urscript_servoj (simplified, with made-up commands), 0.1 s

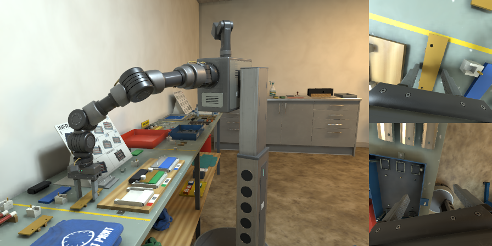R joints 113 65 -128 119 -71 1 9, 411 -443 148, 0 0 -100, -75 -66 0, 110. L joints 80 85 -119 62 -53 17 3, 276 778 23, 0 0 -100, 94 35 0, 55. Torso joints 829. Base. Camera -527 1340 461, 53 -83 -18, -85 -53 -2
right: servoj([1.9796, 1.1275, -2.2348, 2.0707, -1.2357, 0.0113, 0.1639])
right: rq_move(0)
left: servoj([1.3934, 1.4894, -2.0837, 1.0846, -0.9330, 0.2917, 0.0561])
left: rq_move(127)
set_torso([0.829])
set_base([0.000, 0.000, 0.0000])

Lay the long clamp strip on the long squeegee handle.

left: servoj([1.3936, 1.4895, -2.0834, 1.0848, -0.9341, 0.2913, 0.0556])
left: rq_move(185)
